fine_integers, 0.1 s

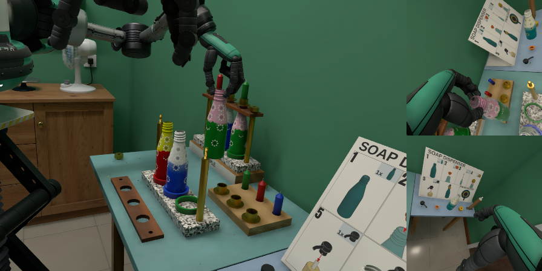R 473 -302 419, 0 1 -100, 100 0 0, 96, tips 15 -12 123, 24 105 124, 6 106 125, -10 40 66, -21 39 59. L 539 159 308, 1 1 -100, -98 18 -1, 19, tips 15 -29 124, 24 -63 126, 6 -64 125, -10 -42 56, -22 -41 51. Base. Camera 589 -588 435, -10 95 -31, 99 14 9
47273,-30160,41892,-22185,-22180,-49,9600,1504,-1229,12299,2370,10538,12434,608,10630,12534,-1003,4039,6628,-2106,3875,5942,53949,15950,30809,-19976,24084,46,1950,1474,-2898,12421,2354,-6306,12566,639,-6389,12479,-1020,-4242,5602,-2173,-4128,5094,0,0,0

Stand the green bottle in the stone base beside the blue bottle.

47240,-30156,41883,-22180,-22177,-63,9600,1492,-1200,12307,2312,10562,12425,593,10631,12533,-1018,3996,6560,-2157,3848,5999,52310,12387,32623,-19966,24087,33,466,1611,-4414,11994,2253,-5478,12336,619,-5753,12247,-1080,-4293,5551,-2126,-4120,5094,-12,-12,-2
